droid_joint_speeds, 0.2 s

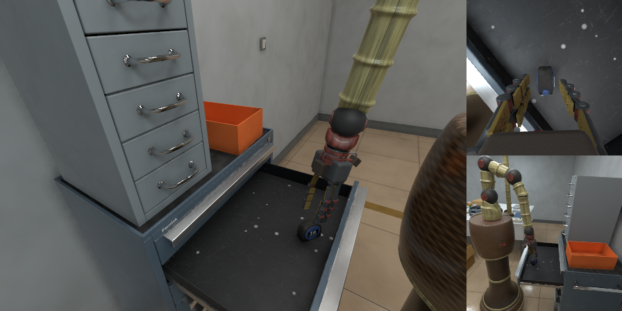R joints -33 3 95 72 68 13 -135, 309 251 116, -4 23 -97, 99 17 0, 53. Torso joints 462. Camera -155 561 606, 86 -14 -49, -19 -98 -6

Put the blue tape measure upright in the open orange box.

[0.00, 0.14, 0.05, -0.15, 0.08, -0.01, -0.08, 0.64, -0.003]
